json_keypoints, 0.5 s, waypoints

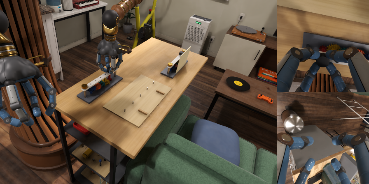R 615 -437 247, 54 -20 -82, 57 -63 52, 70, tips 0 -45 179, 44 0 179, 0 45 179, -45 0 179. L 521 105 96, 1 0 -100, 78 -62 0, 28, tips 0 23 178, 23 -1 178, 0 -25 178, -25 0 178. Camera 1039 -658 703, -30 71 -64, 88 47 11
{"right": {"points": [550.8, -412.9, 345.1, 589.6, -408.3, 223.1, 640.7, -465.0, 270.1], "thumb": [0.0, -44.7, 178.7], "index": [44.3, -0.4, 178.6], "middle": [-0.2, 44.6, 178.6], "ring": [-44.6, 0.3, 178.6]}, "left": {"points": [520.6, 105.1, 216.2, 540.1, 90.1, 96.3, 502.3, 120.2, 96.1], "thumb": [0.0, 23.2, 178.2], "index": [23.3, -0.5, 178.2], "middle": [-0.4, -24.7, 178.5], "ring": [-24.7, 0.0, 178.4]}}

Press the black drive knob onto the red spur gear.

{"right": {"points": [550.2, -413.3, 345.5, 589.0, -408.7, 223.6, 640.0, -465.3, 270.5], "thumb": [0.0, -44.0, 178.7], "index": [45.2, -0.7, 178.7], "middle": [0.6, 44.5, 178.5], "ring": [-44.3, 0.2, 178.7]}, "left": {"points": [520.5, 105.2, 217.1, 534.4, 94.8, 97.1, 508.1, 115.7, 97.0], "thumb": [0.0, 15.7, 174.4], "index": [12.4, -0.9, 173.3], "middle": [-0.7, -14.1, 173.8], "ring": [-14.1, 1.0, 173.7]}}
